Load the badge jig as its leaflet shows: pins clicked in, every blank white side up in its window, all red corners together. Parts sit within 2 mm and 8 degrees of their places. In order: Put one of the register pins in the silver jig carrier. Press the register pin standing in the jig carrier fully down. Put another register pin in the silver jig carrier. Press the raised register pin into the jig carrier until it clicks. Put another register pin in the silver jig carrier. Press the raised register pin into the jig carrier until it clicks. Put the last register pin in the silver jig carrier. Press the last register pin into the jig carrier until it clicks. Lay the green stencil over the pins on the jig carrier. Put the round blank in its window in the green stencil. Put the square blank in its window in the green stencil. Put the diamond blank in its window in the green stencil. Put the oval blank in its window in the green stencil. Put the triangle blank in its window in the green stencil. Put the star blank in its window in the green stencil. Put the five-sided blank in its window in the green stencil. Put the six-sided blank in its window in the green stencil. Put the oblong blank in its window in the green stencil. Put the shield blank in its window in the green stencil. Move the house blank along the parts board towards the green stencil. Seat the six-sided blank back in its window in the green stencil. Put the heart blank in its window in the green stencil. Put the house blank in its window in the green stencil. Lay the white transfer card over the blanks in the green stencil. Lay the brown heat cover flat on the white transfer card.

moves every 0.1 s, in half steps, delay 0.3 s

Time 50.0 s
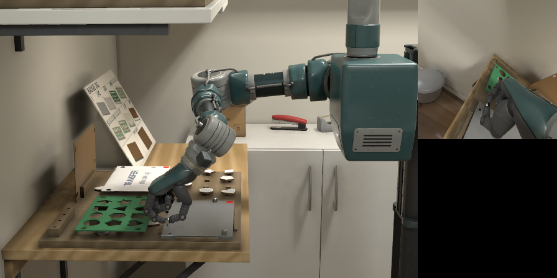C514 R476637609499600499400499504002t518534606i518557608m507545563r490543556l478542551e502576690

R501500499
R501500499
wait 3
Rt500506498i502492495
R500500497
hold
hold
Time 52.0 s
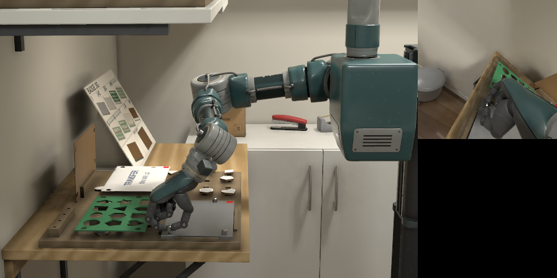C514 R476640608500600500400500504002t517534606i519556608m507545563r490543556l478542551e502579689

R501506499t501507497i501492495
R501508499t502510495i502489493
R501510499t502511495
R501510499
R501510499
hold
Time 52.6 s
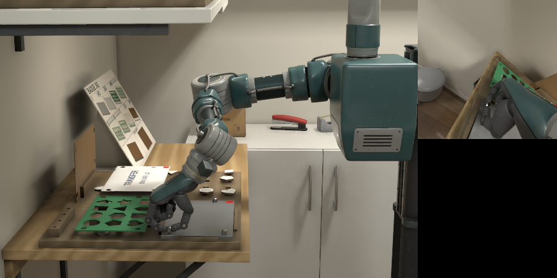C514 R476641608499600500400499504002t517534606i519556608m507545563r490543556l478542551e502579689

hold
R501506499t501508496i502491495
R501504499t500503499i500497499
R501502499t500499500i500501500
R501498499t500498500
R501492499t500497501i500502500
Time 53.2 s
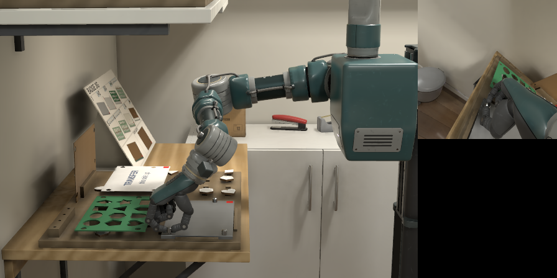C514 R476641608499600500400499504002t518534606i519556607m507545563r490543556l478542551e502579689

R504486499t500497501i500503500
R511482498t500495500i499507500m500499502r500499501l500499501
R517482498t499497499m500499505r500497503l500500503
R523492498t499499499m500498507r500498506l500498505
R523502498m500499507r500499504l500499503
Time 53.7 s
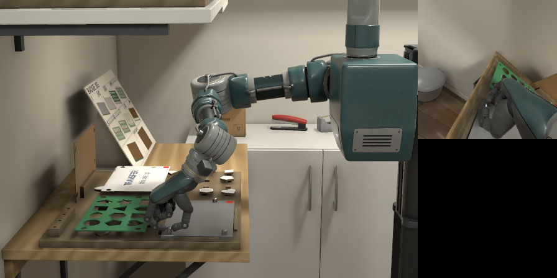C514 R476640608500600500400500504006t518531607i519558608m507545563r490543556l478542551e502579689

R516510499t500501500m499500506r500500503l501497504
R507512499m499500504r500500502l501499503
R503514497m500500503l501499503
R503516497r500500502
R503518500i499501502r500500502l500500502
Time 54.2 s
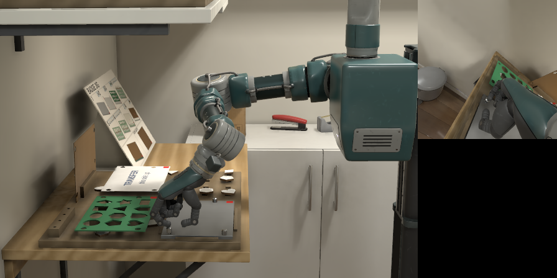C514 R480639608499600500400499504010t517529606i518564607m507543571r490540561l478540556e502579689

R504518502i499502503r500500502
Ri499502504r500500502
Ri499503504
R504512499
Ri499503505
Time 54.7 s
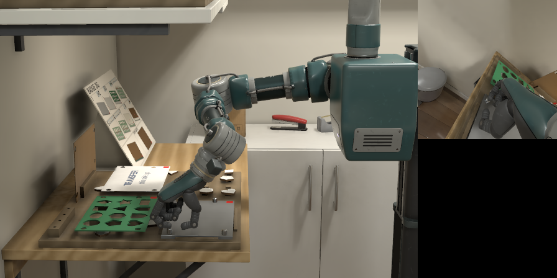C514 R480640608499600500400499504009t517529606i518563605m507543574r490540565l479539560e502580689

Ri499504505
R504506499e499494499
R504498499i498504505
R503484500i498504505
R503468500
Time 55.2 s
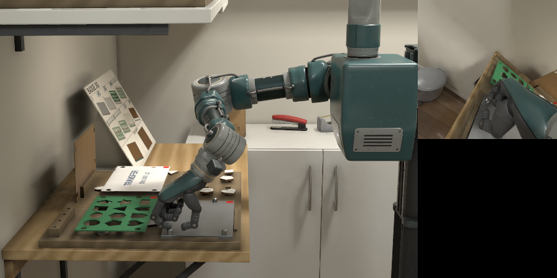C514 R480640608498600499400498504009t517529606i518563606m507543574r490540566l478539560e502580689

R501456499i500501500
R503456497i501498497
R501466499i501497496
R501480499
R501490499
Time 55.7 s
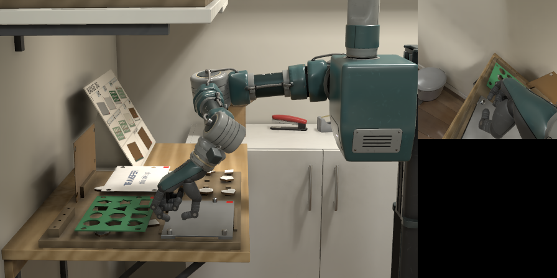C514 R481633608499600500400499504011t517529606i517567611m507543574r490540566l478539560e502576689

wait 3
Rt500500501i500501502
Rt500494509i498509511
Rt500482517i497525517
Rt499468517i498533514
Rt498467509i500527506
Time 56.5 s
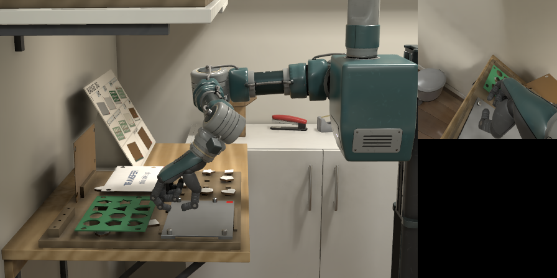C514 R481629608500600500400500504010t518529606i518565608m507543574r490540566l478539560e501574690

Rt499477501i501514500
Rt498488497i500507498
hold
Rt499498499i500503499
hold
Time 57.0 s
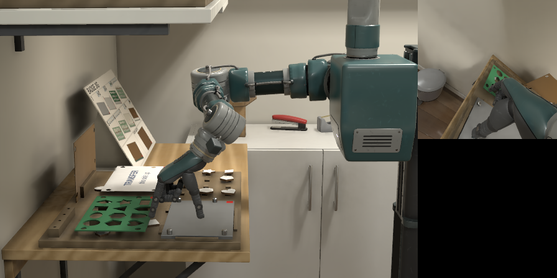C514 R481629608500600500400500504065t516492624i515602625m507543574r490540566l478539560e501574690

hold
R491498508500504500500t500504501i500499500
R476496519500508500500t500510502i500494502
R454494536500514500500i500489501e503490524
R435494553500520500500t500508501i500491501e505490536
R419492568500524500500e506488540
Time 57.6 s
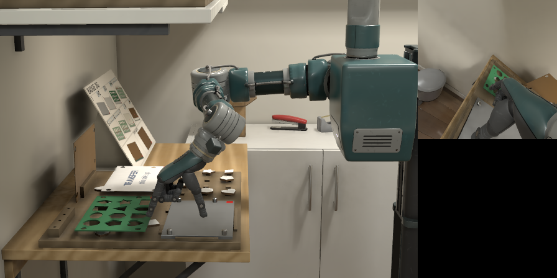C514 R480629609500600500400500505071t515489623i515605624m507543574r490540566l478539560e502574690

R408490577500528500500t500503500i500495500
R407490576501528501500t500503500
R416496568501526501500t500504500
R436504552501520501500t500507500i500493500m500500499l500500499
R456510537501514501500t500501500i499500500m499500500
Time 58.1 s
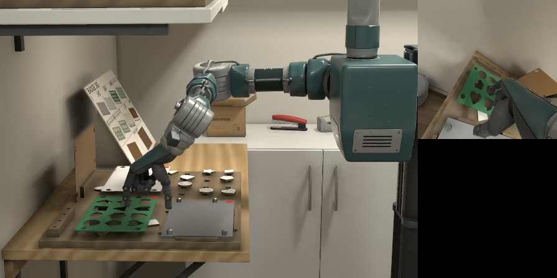C514 R462627624500600500403500523054t515500625i515594625m507543574r490540566l478539560e503571699

R476512519t500503500i500496500
R491512505t500498500i500503500l501500500
hold
R503502497
hold
